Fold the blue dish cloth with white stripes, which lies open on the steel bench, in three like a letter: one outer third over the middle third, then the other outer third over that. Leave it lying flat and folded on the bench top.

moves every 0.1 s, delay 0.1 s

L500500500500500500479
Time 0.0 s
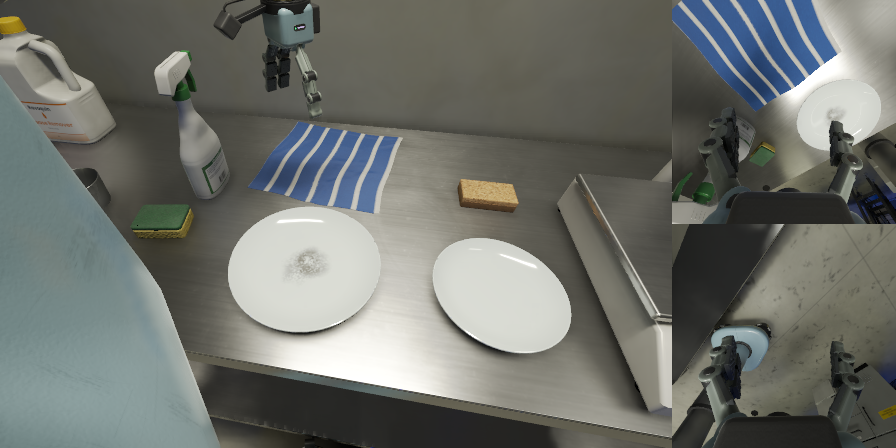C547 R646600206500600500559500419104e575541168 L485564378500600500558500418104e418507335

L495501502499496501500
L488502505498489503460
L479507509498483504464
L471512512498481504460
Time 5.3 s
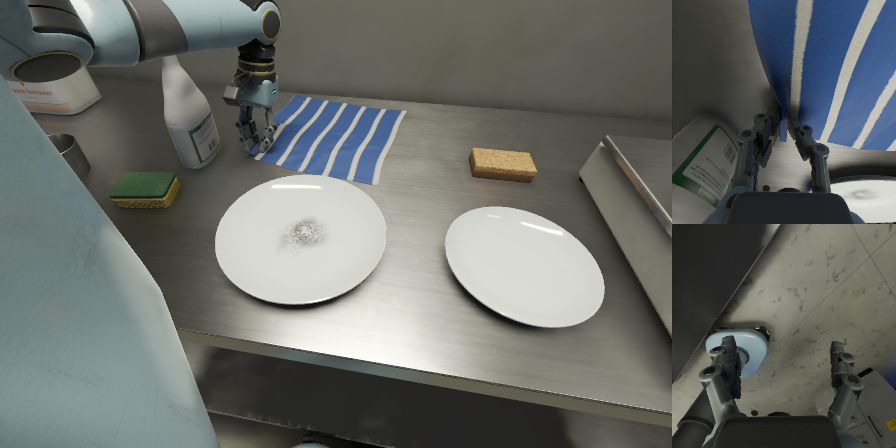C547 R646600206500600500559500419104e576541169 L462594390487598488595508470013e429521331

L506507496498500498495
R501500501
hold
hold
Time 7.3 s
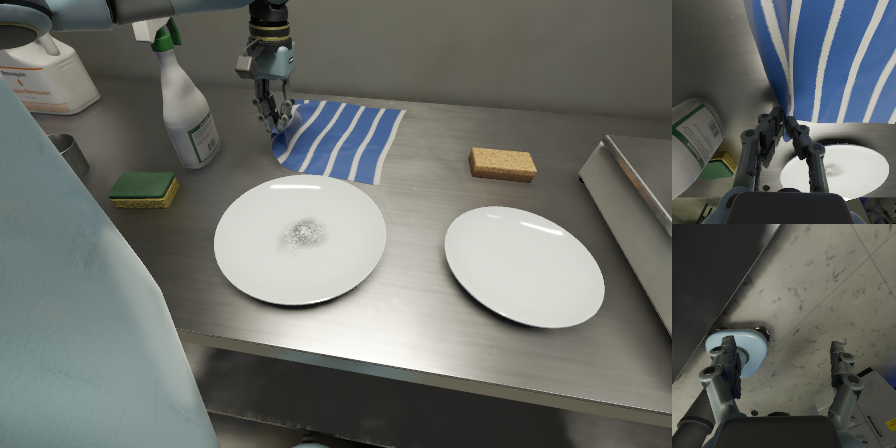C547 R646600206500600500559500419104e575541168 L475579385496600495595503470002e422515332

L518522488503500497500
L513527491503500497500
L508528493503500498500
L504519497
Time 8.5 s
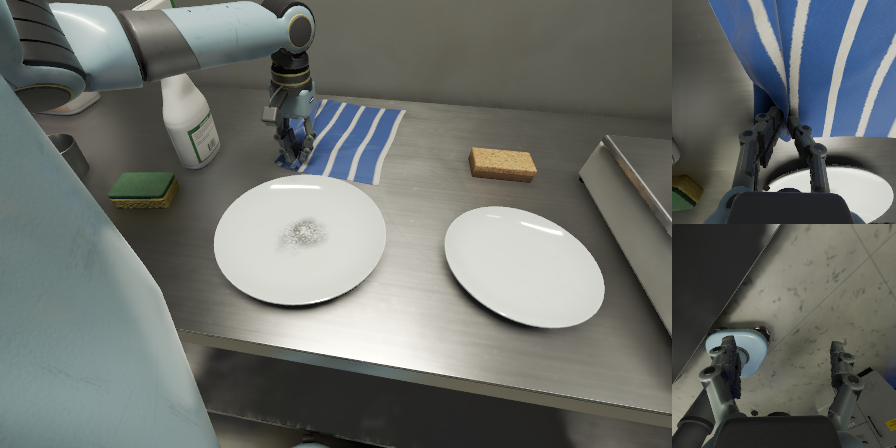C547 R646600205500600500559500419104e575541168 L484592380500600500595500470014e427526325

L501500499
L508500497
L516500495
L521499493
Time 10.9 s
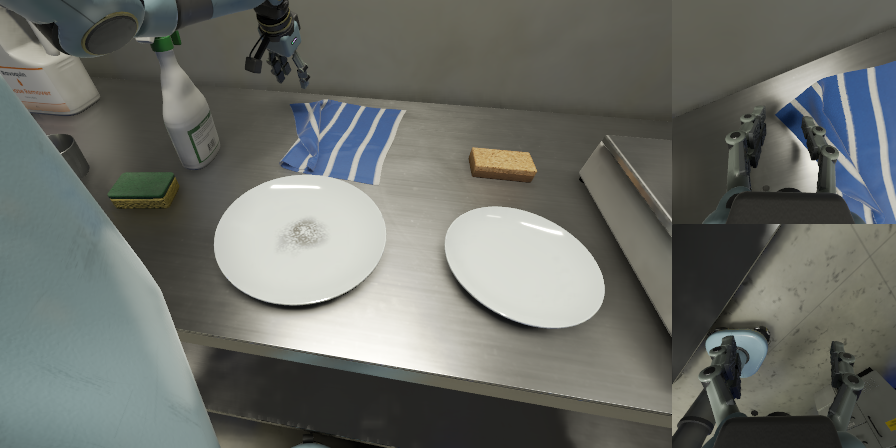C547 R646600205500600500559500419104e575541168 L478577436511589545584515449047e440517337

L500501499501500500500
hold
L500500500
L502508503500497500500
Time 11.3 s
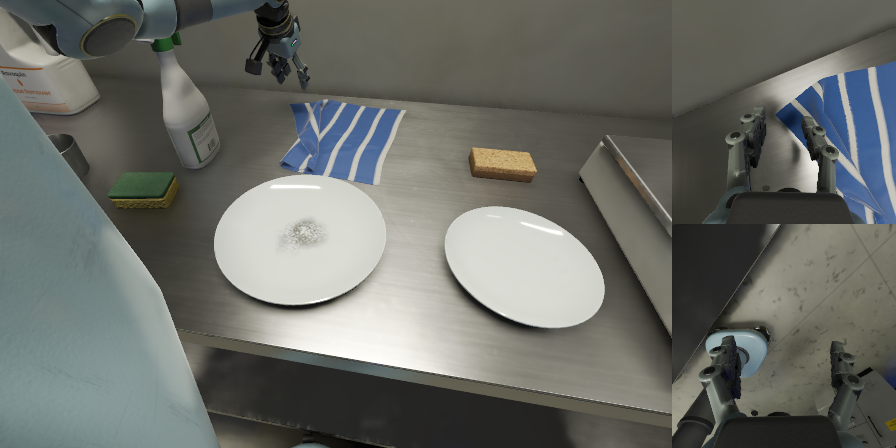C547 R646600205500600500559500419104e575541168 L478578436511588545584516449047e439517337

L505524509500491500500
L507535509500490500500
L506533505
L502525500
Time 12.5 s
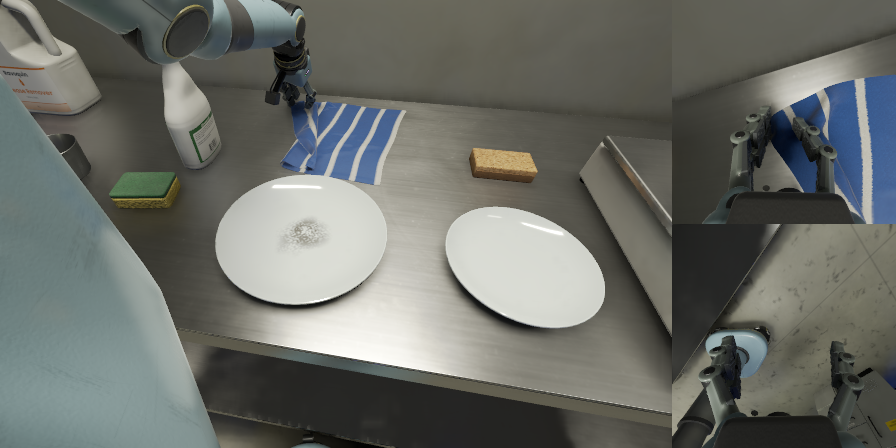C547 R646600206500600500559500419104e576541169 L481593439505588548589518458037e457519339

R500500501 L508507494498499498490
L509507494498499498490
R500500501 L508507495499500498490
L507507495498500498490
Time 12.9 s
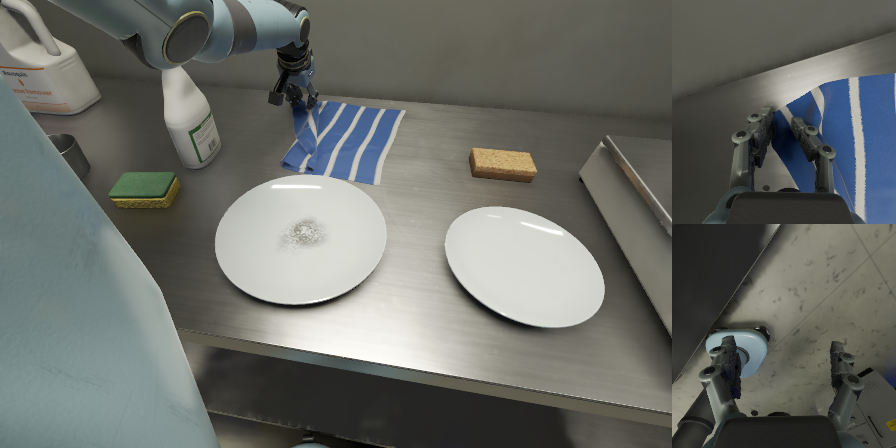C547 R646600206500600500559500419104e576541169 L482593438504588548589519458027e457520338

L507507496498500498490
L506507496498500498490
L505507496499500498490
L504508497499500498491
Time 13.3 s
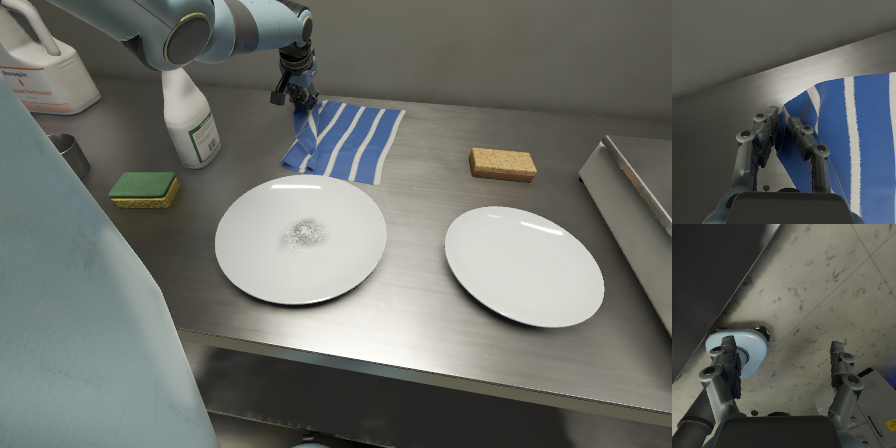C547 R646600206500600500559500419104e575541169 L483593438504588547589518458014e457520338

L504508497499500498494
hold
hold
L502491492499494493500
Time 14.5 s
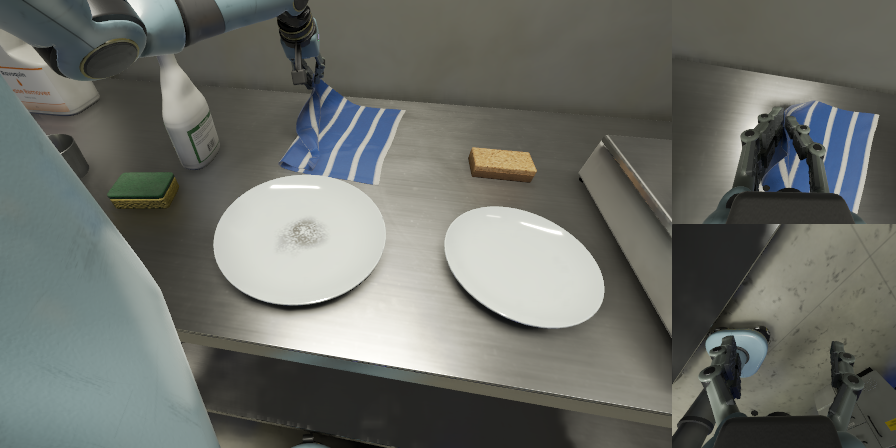C547 R646600205500600500559500419104e575541168 L490575432514584553599487494003e440521334

L519508502501484486500
R500500500 L518516502501484486500
L515521503501484487500
L511528503501484487500
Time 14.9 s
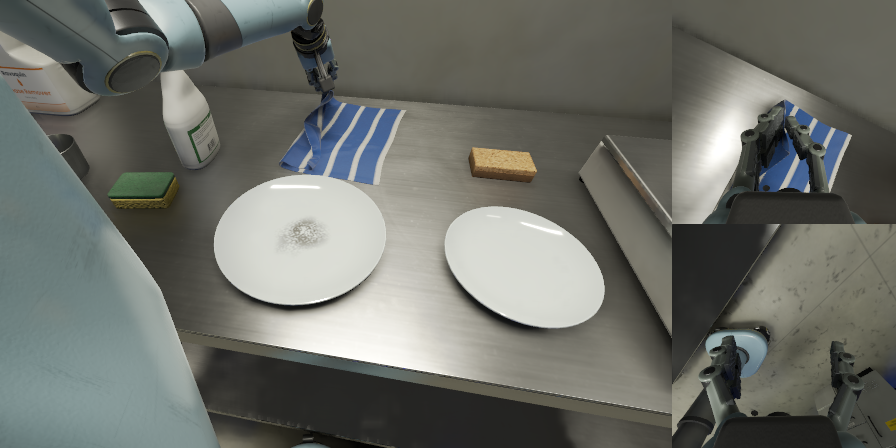C547 R646600205500600500559500419104e575541168 L497579433518580557593468516003e445525333

L508530505502485488500
L505522503501490492500
L502509501501496496500
hold
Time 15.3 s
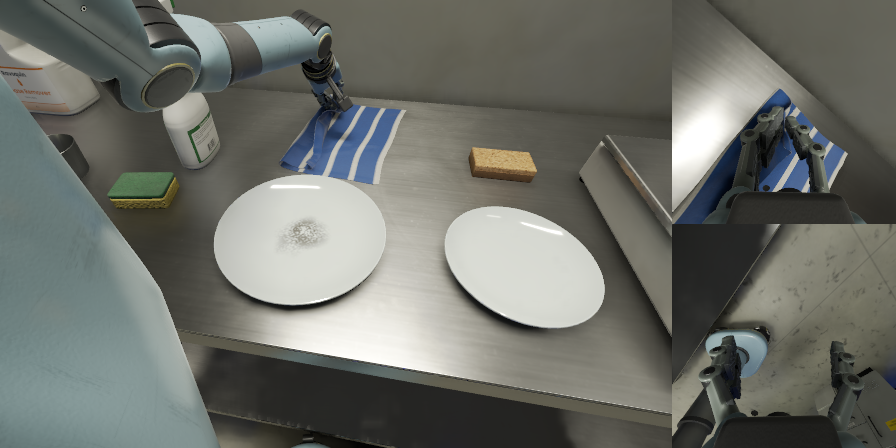C547 R646600205500600500559500419104e575541168 L501589435519577561584455531003e453528331

hold
hold
hold
hold
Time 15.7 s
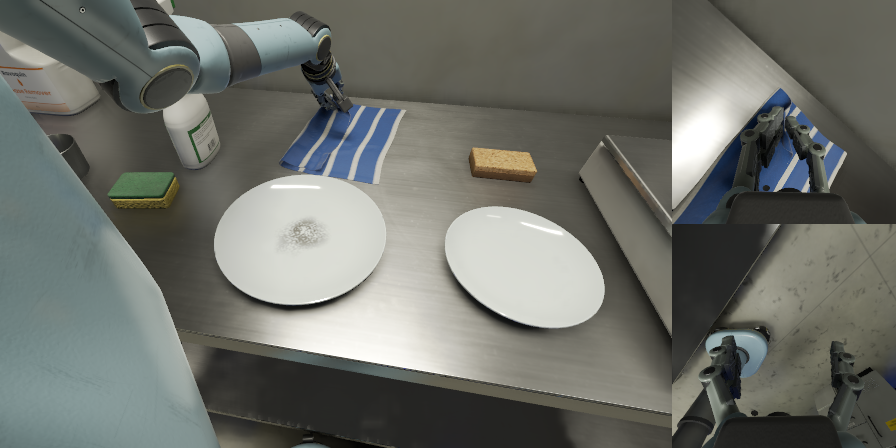C547 R646600205500600500559500419104e575541168 L501589434519577561584455530003e453528331

hold
L499499500500500500511
hold
L500500500
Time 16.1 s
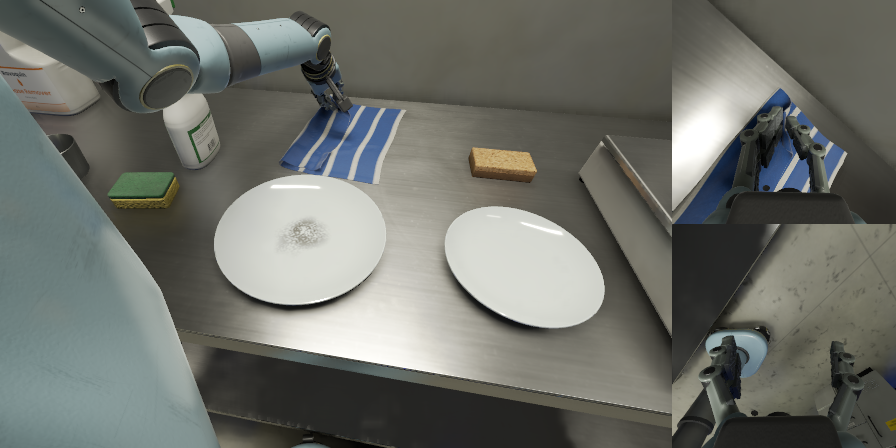C547 R646600205500600500559500419104e575541168 L500589435519577561584455530009e453528331

hold
L505499503
L514497508
L522495511
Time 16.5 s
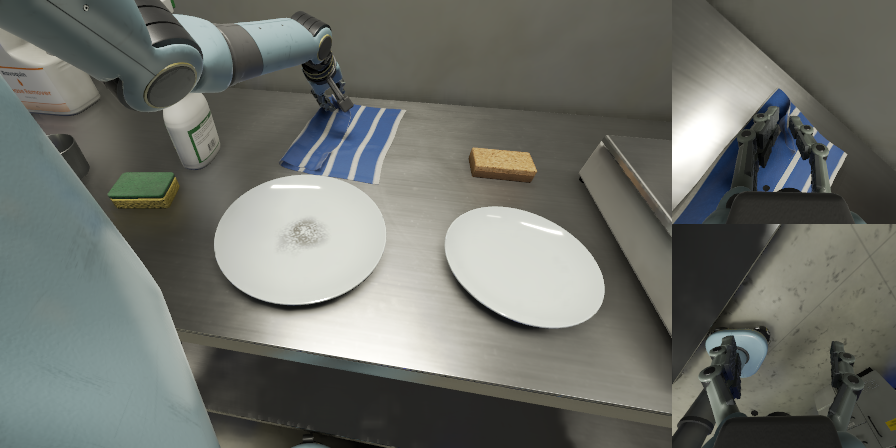C547 R646600205500600500559500419104e576541168 L502589435519577561584455530014e454528331

L524493510
L520495509
L517500508
L513505507
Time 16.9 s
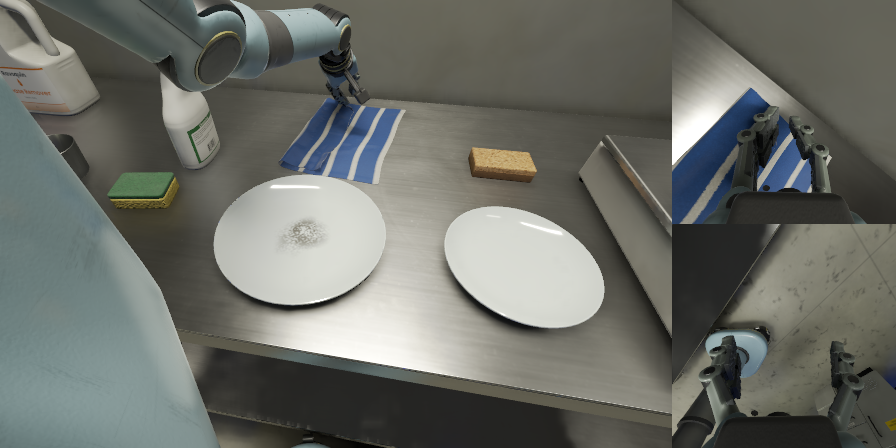C547 R646600205500600500559500419104e575541168 L510587440519577561584455530014e465524334

L509508504
L504501502500500500507
L503487501
L503476496498502501510
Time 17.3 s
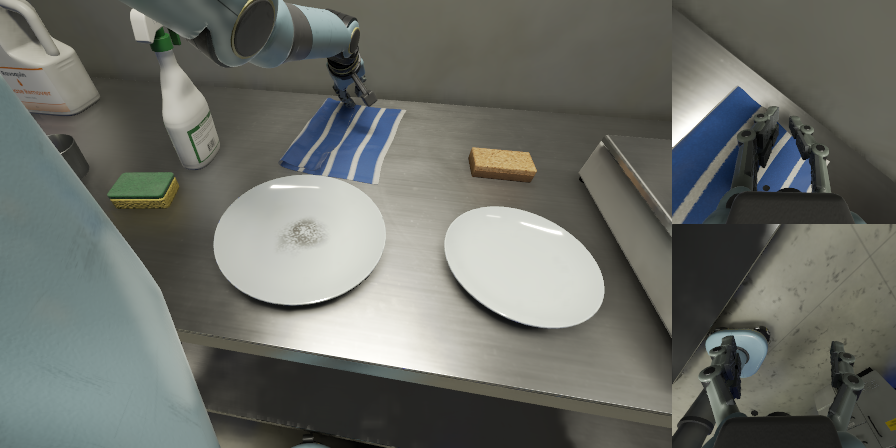C547 R646600205500600500559500419104e575541168 L513589441519577561584455530014e473519337

L505475486496506504500
L506480472493510506514
L507485460490513508500
L507490451488515509512
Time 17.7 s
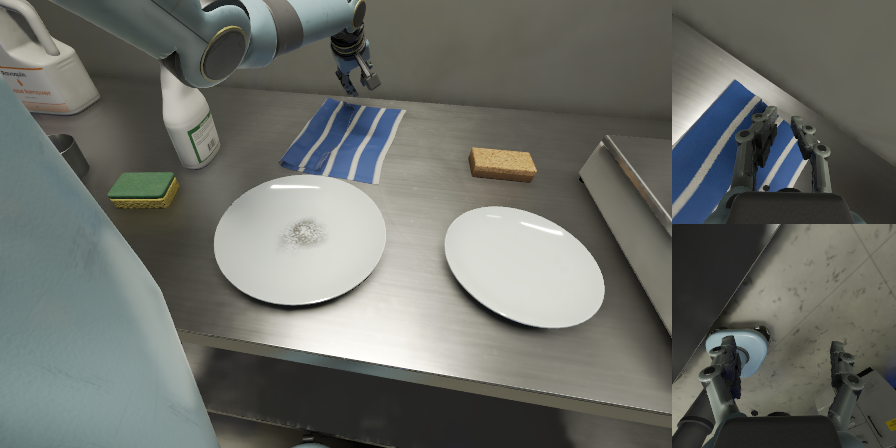C547 R646600205500600500559500419104e575541168 L516580434520581554589462525025e466523335

L506493448488515509500
L506496447488515509503
L506498447488515509500
L506499446488516509503
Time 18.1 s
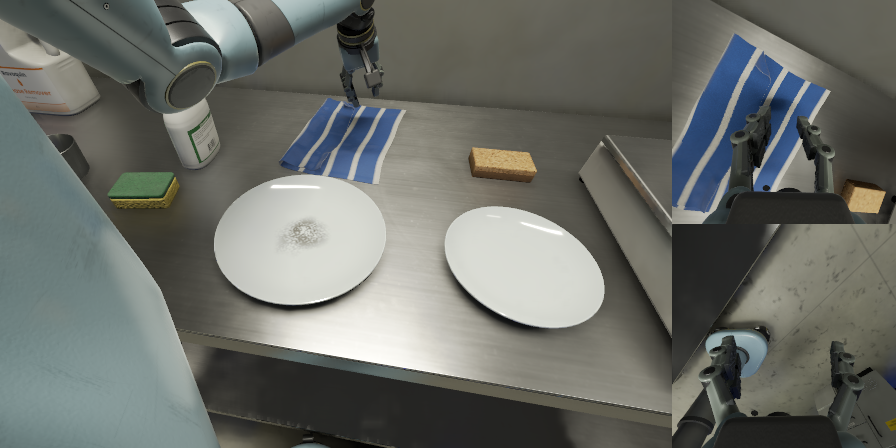C547 R646600205500600500559500419104e575541168 L518577414518591537597476511034e458528331

L505500446488516509500
L505501446488516510500
L506502446488516510500
L506503446487516510500
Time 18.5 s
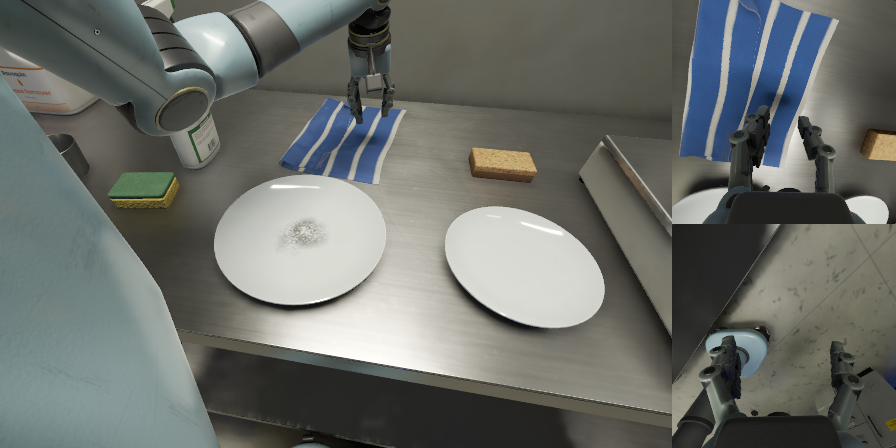C547 R646600205500600500559500419104e575541168 L521577393512597520599489492037e457532326

L505503446487515509500
L504504452489514508500
L502505462491511507500
L501505475494507505500
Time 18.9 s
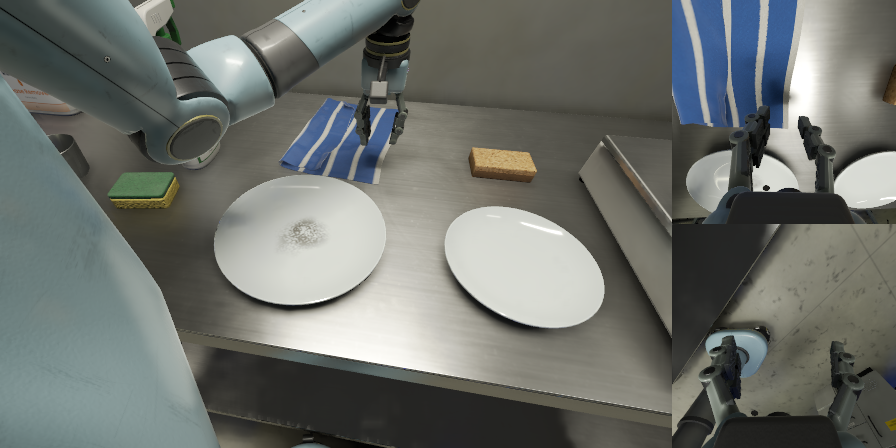C547 R646600205500600500559500419104e575541168 L523578373503600504596498474037e461537321

L501503488
L500501496498501501500
hold
hold
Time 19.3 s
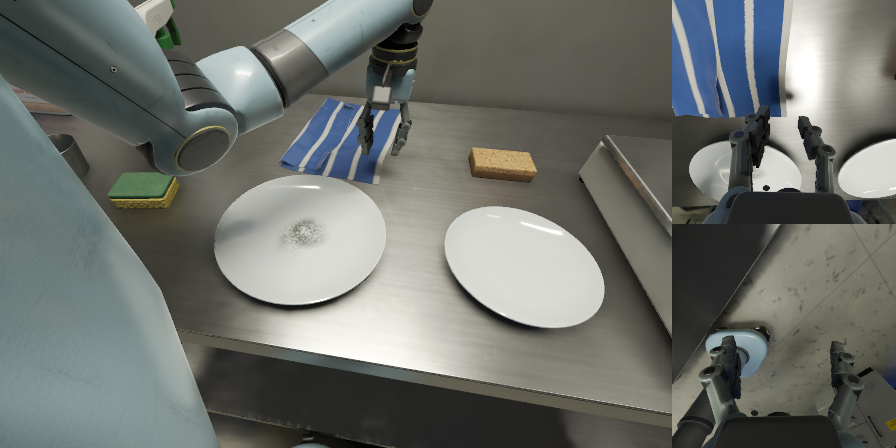C547 R646600205500600500559500419104e575541168 L523579369500600500595500470037e463539318

L495516504500495500500
L491531508500491500500
L491537506
L496530503
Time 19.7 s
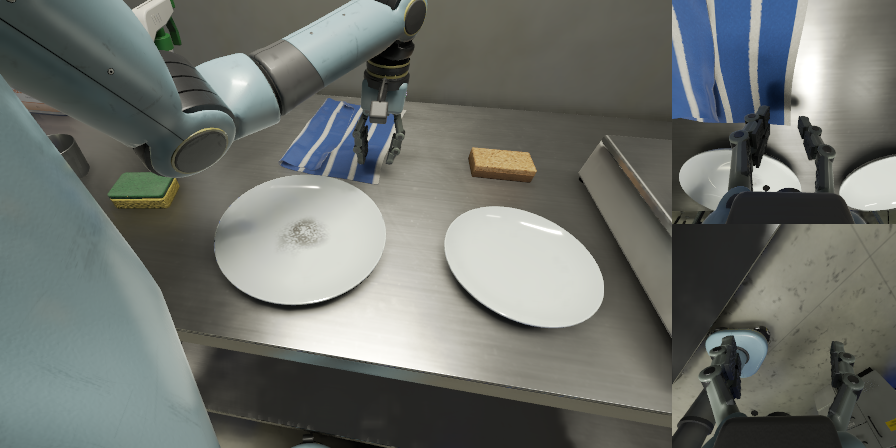C547 R646600205500600500559500419104e575541168 L521587371499600499597500477037e462539318

L499522500
L500515499501500500491
L498508500
L496508500500500499482
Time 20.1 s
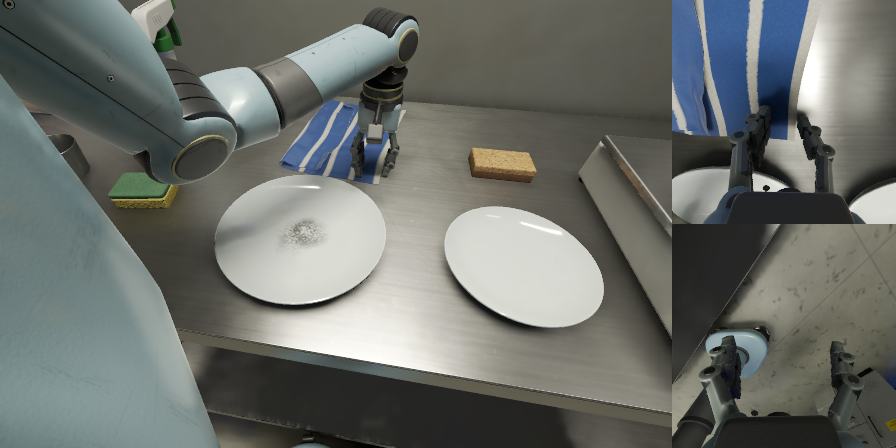C547 R646600206500600500559500419104e575541169 L521594372499600500597501477032e463540317

L495508501
L495508501499499499490
L493508501499499500490
L492508501499500500492
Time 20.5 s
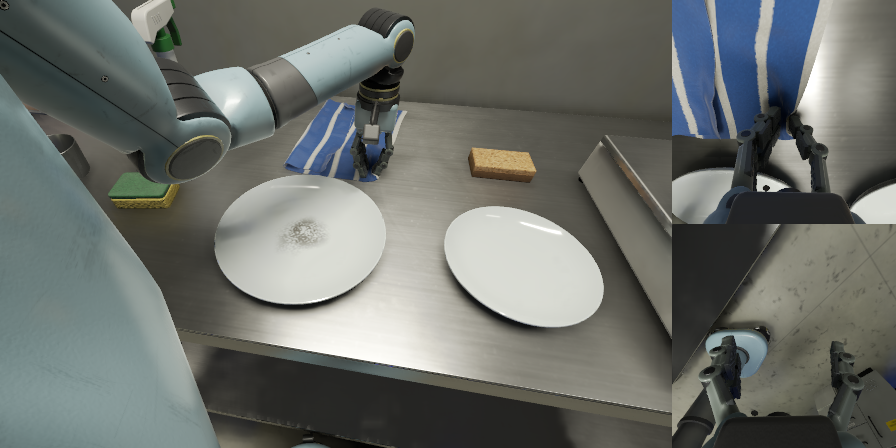C547 R646600206500600500559500419104e575541169 L519594372500600500598500478011e461540317

L492507501500500500494
L492507500
L494507500
L495507500
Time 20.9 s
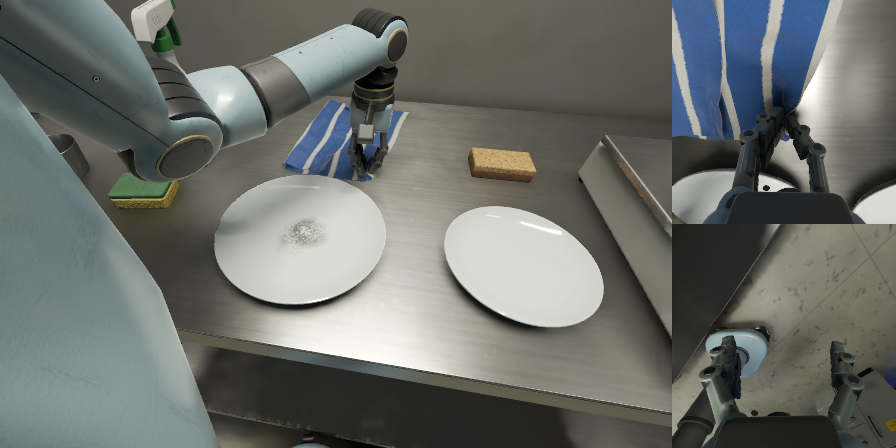C547 R646600206500600500559500419104e575541169 L518594372501600500598499478004e459540317

hold
hold
hold
L496489501499501501500
L494472502499502501500
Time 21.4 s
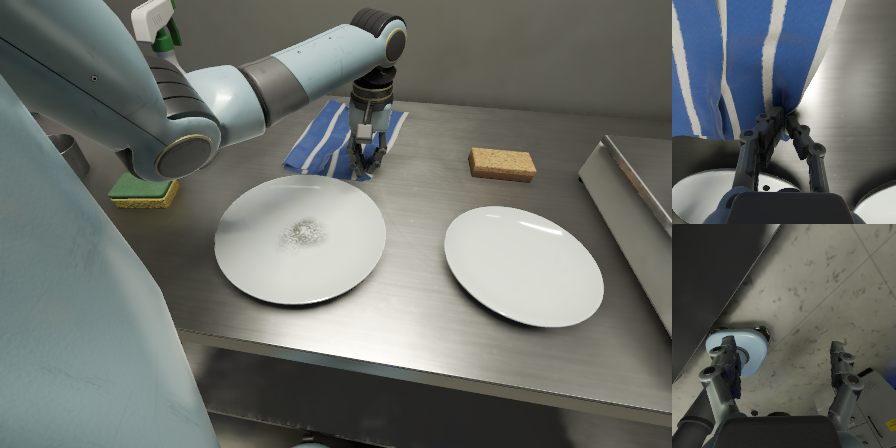C547 R646600206500600500559500419104e575541169 L517594372500600500598500478004e459540317

L492461505500502500490
L488464505500502500500
L482471507500502500500
R500500500 L477478509500503500500
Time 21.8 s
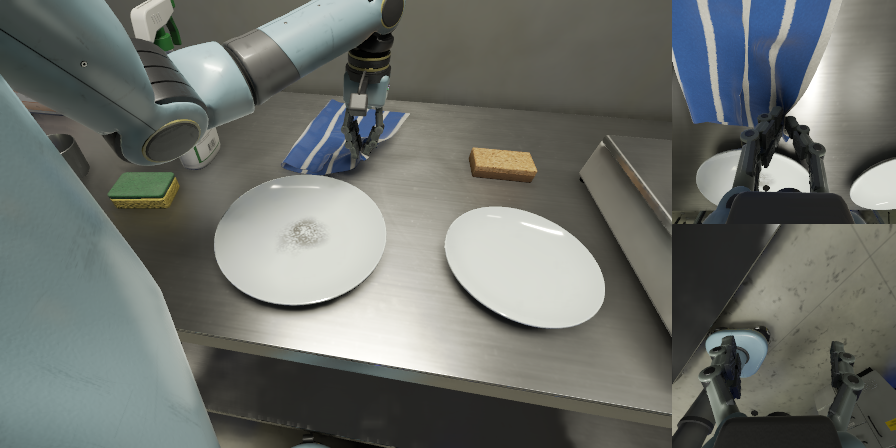C547 R646600205500600500559500419104e575541168 L514582373500600500597500475003e454537321

L471486509
L468493509499502500500
L465502508499502500500
L464510507500503500500
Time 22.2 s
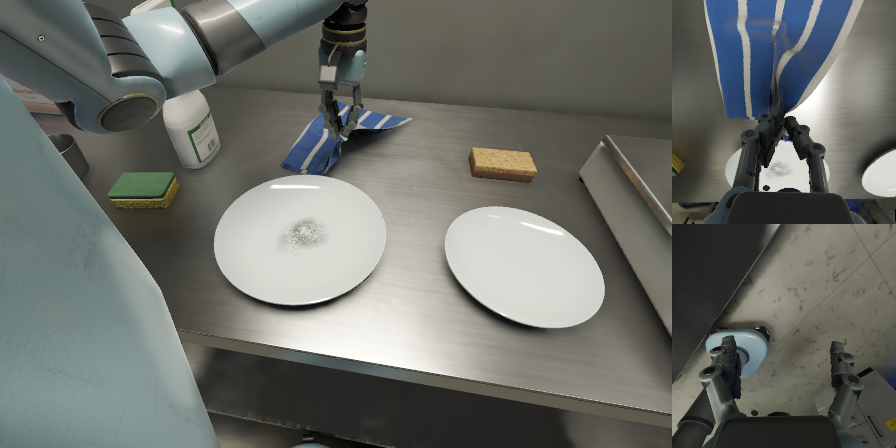C547 R646600205500600500559500419104e575541168 L503576377500600500596500473003e443531326

L465518505
L469524503500502500500
L477530502500502500500
L485531501500503500500
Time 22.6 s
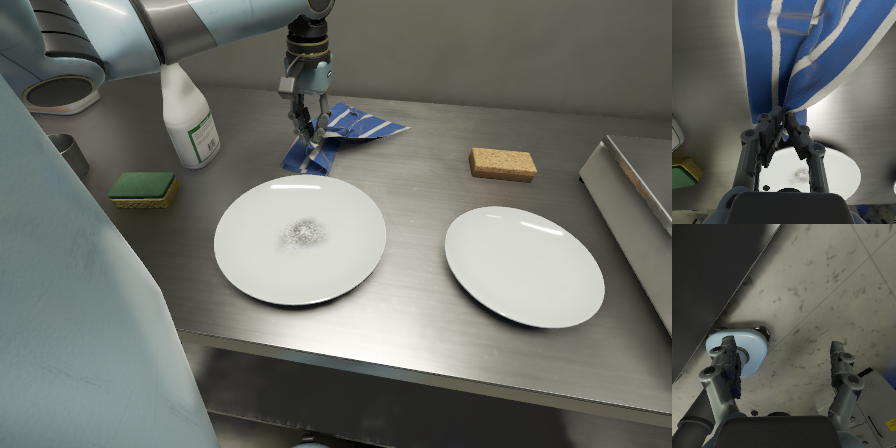C547 R646600206500600500559500419104e576541168 L490582379500600500595500470003e430525327

L493522500
hold
hold
hold
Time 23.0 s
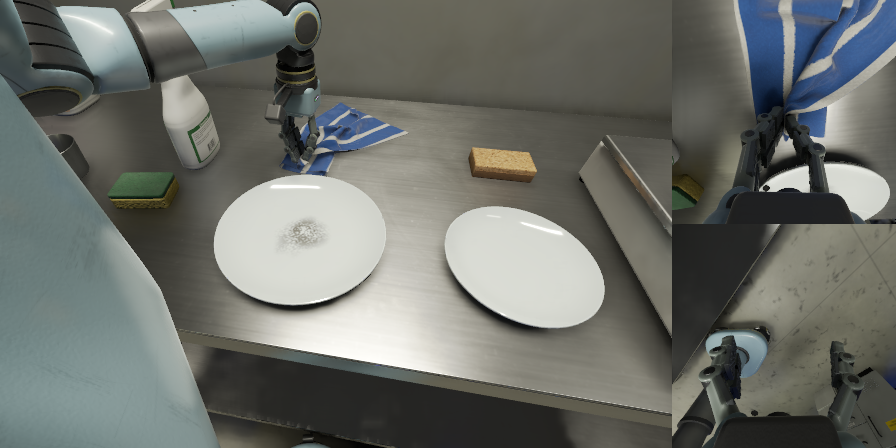C547 R646600206500600500559500419104e575541168 L486591379499600500594500467003e428527325

hold
L500500500500500500511
hold
hold
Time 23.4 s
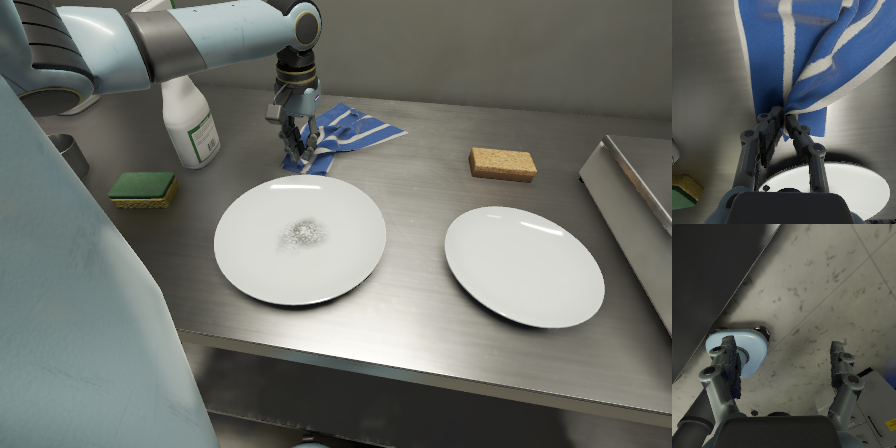C547 R646600206500600500559500419104e575541168 L486591379499600500594501467007e428527325

hold
L496499501
L488499504
L481499507
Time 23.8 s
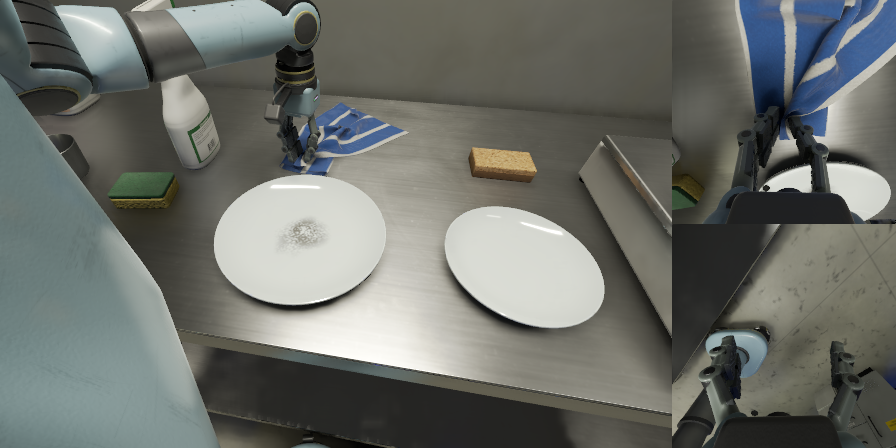C547 R646600206500600500559500419104e575541168 L485591379499600500594501467014e428527325

L477499508
L479495507500500499507
L484487505
L496479507502500500511
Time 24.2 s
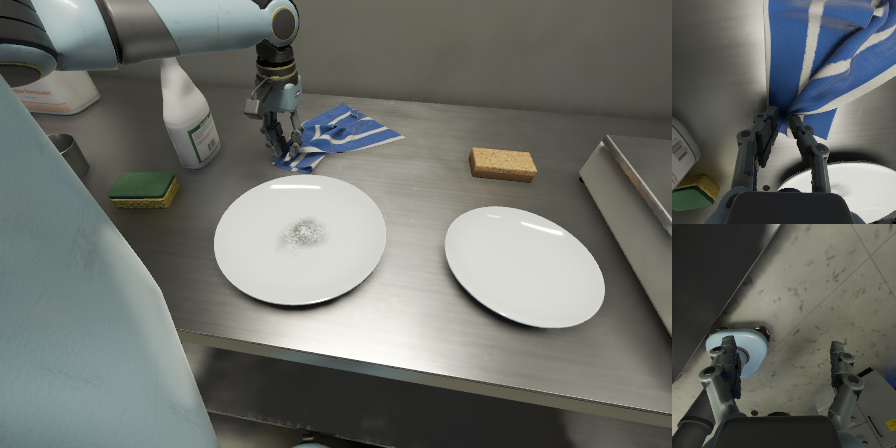C547 R646600206500600500559500419104e575541168 L477590382500600500594500467020e422521327

L510475510505499501500
L526477515507498501505
L540481520509497501500
L548487522511497501505
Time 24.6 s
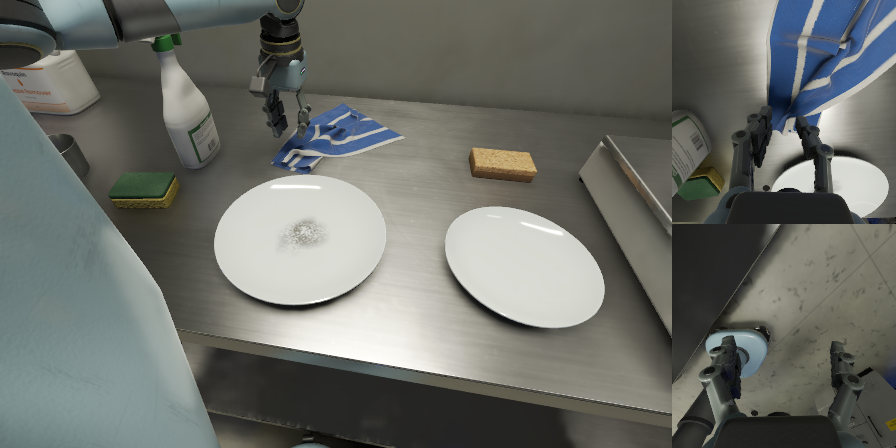C547 R646600206500600500559500419104e575541168 L482581387499600507595503469032e422518330

L552490523512497501500
L553493523512498501505
L554494524512498501500
L554496524512497501500
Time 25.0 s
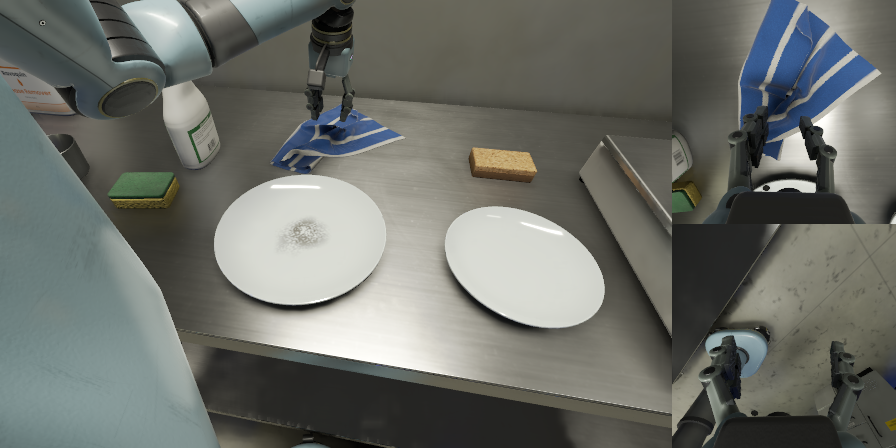C547 R646600206500600500559500419104e575541168 L502577397498598522596508473042e444529328

L553497523512497501500
L553499523513497501500
L553500523513498501500
L548501520512498501500
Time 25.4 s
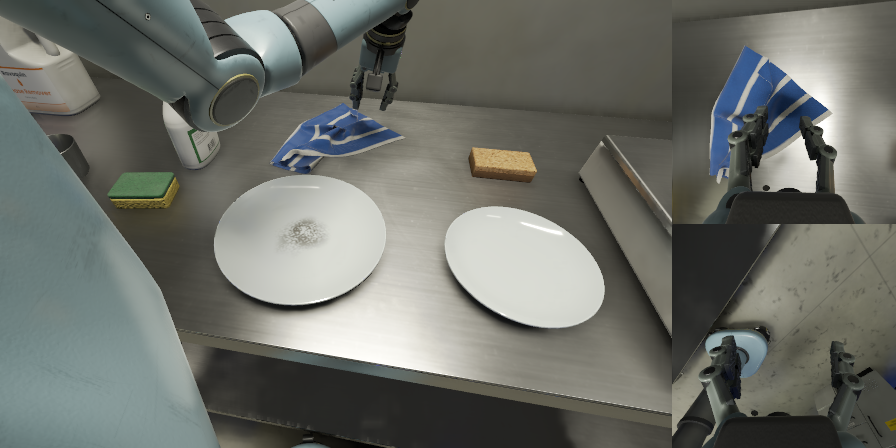C547 R646600206500600500559500419104e575541168 L523576406495593536597513479042e470531327

L538502515509498500500
L524503509506499500500
L511502504
hold
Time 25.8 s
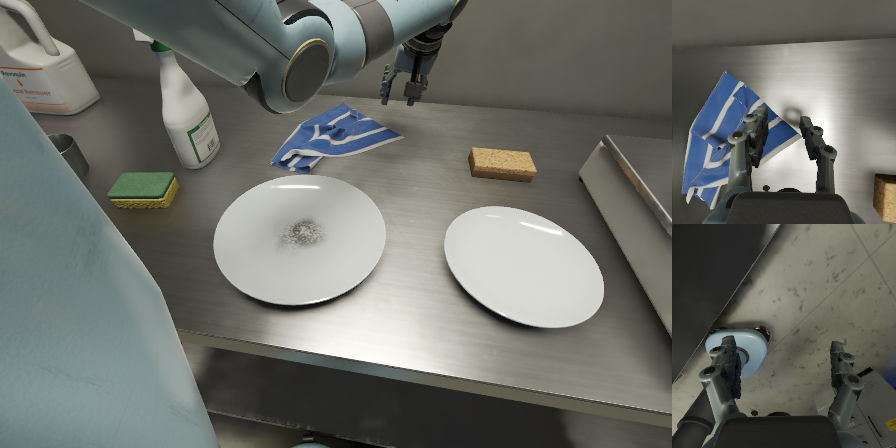C547 R646600206500600500559500419104e575541168 L536577412493589545597516483042e487526326

hold
hold
L498505495496501499500
L496510489491502499496
L494518484486503499500
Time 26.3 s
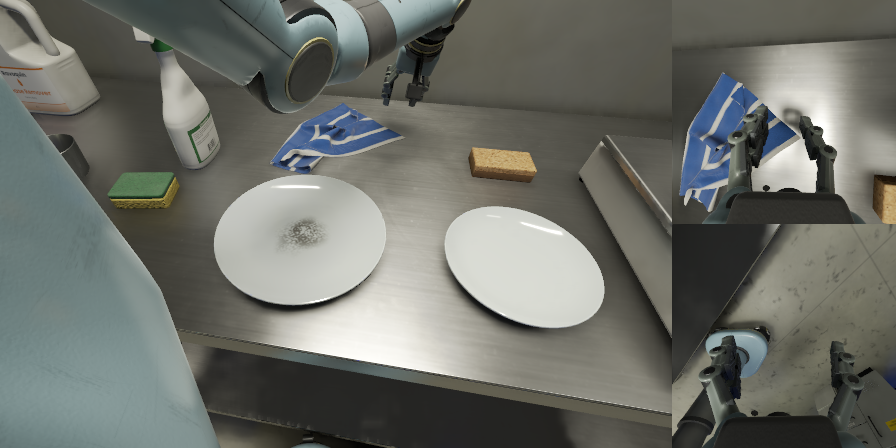C547 R646600206500600500559500419104e575541168 L537578412494589545597515482042e488525326

L495522483483504499500
L496524486483504498500
L497522490485503498500
L498520494490502499500
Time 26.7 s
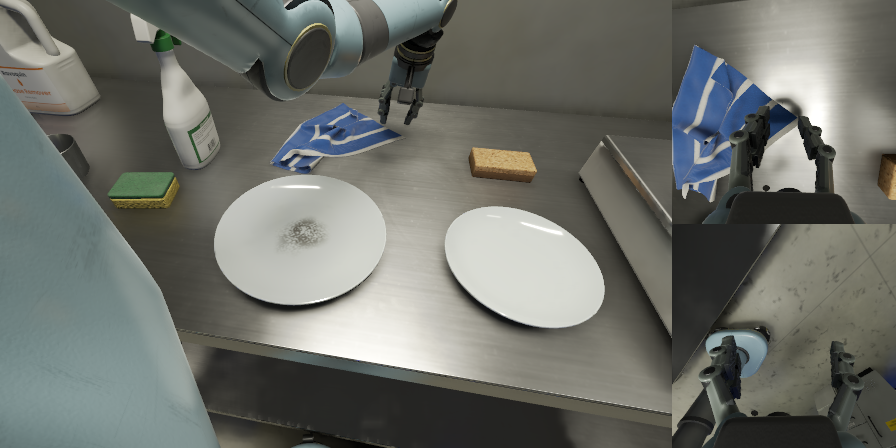C547 R646600206500600500559500419104e575541168 L535586406497597525596509475038e488523328

L499516497
L500513499
L500511500501500500491
L498507500
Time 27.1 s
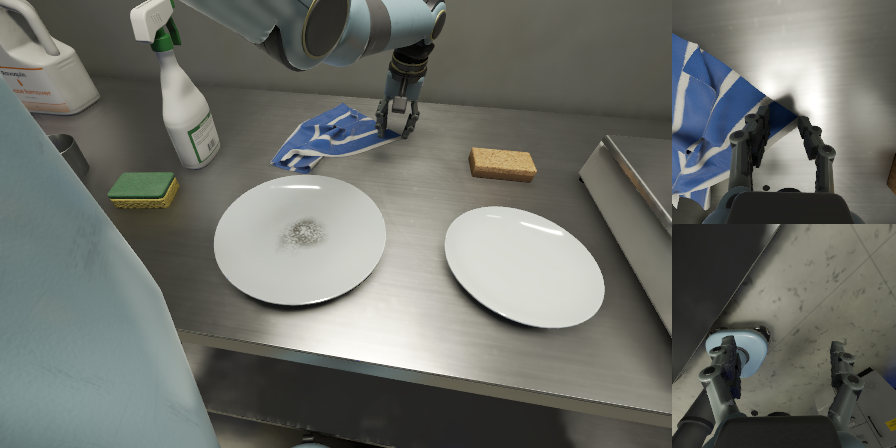C547 R646600206500600500559500419104e575541168 L535593404499599517596506472038e491517331

L495507500500500500490
L493507501500500500490
L492507501500500500490
L492507501500499501490
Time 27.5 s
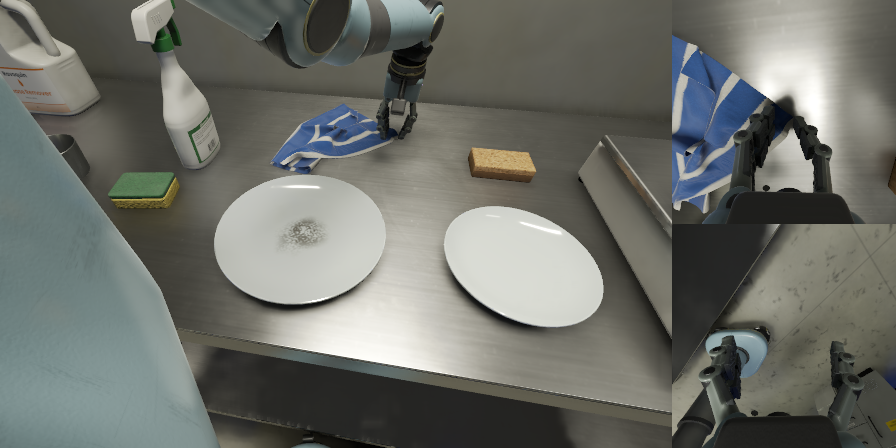C547 R646600206500600500559500419104e575541169 L534593405499598517596506472021e491517331

L492507501500499501490
L493506501500500501493
L493506500500500500495
L494506500
